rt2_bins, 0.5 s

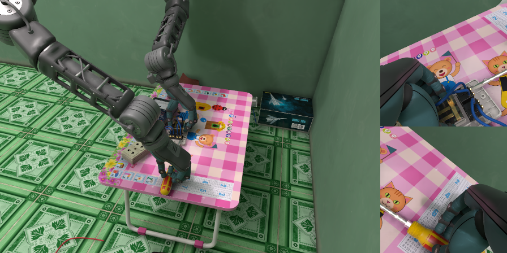R 518 -413 325, -22 -3 -98, 91 37 -21, 15, tips 15 30 123, 23 60 125, 6 60 125, -10 41 60. L 423 -203 321, -9 -25 -96, -95 -28 16, 35, tips 15 -22 124, 21 -71 125, 4 -71 125, -12 -70 121. Base. Camera 812 -887 924, -36 71 -61, 88 47 3

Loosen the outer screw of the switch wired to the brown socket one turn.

0 123 126 129 145 77 126 230 127 128 129 128 128 128 128 127 129 128 128 128 128 128 128 128 128 128 203 128 128 128 128 128 128 128 128 128 128 128 128 128 128 128
